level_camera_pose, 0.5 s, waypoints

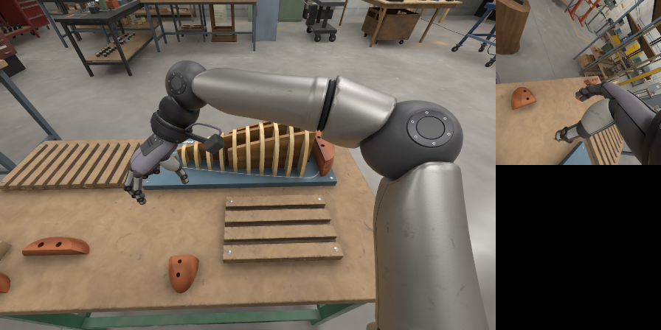R -165 314 239, 0 100 0, -86 0 -50, 71, tips 12 -2 105, 20 81 106, 5 81 106, -8 34 56. Base. Camera 540, 0 72 69, 100 0 0
R459578310500600500414500450071t500500500i500500500m500500500r500500500 B500500500

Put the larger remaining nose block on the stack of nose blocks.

R457579307500600500418500443071r500500499
